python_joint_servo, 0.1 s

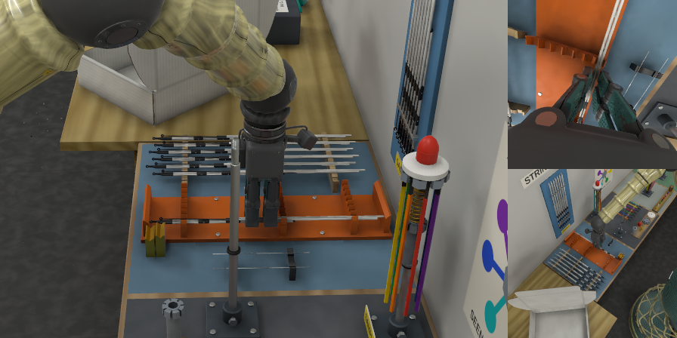R joints 130 15 43 108 -54 -52 66, 679 4 48, 0 0 -100, -6 -100 0, 13. Torso joints 421. Camera 516 -1053 820, 12 83 -54, 99 -12 3
arm.servo_j([2.276, 0.262, 0.745, 1.878, -0.942, -0.905, 1.156])
arm.gripper.move(0.013)
torso.move(0.421)

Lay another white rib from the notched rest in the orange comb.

arm.servo_j([2.279, 0.261, 0.746, 1.879, -0.940, -0.907, 1.156])
arm.gripper.move(0.022)
